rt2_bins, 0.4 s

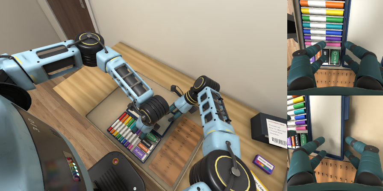R 502 -33 839, -37 29 -89, 93 15 -34, 44, tips 19 -30 131, 19 30 131, -19 31 131, -19 -30 131. L 354 -5 864, -4 21 -98, 98 20 0, 39, tips 19 28 131, 19 -28 131, -19 -28 131, -19 28 131. Base. Camera 225 -176 1431, 35 43 -83, 75 -67 -3

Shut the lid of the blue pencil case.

0 128 128 129 128 128 128 156 128 128 128 128 128 128 128 127 127 128 128 128 112 192 129 138 137 182 166 128 128 128 128 128 128 128 128 128 128 128 128 128 128 128
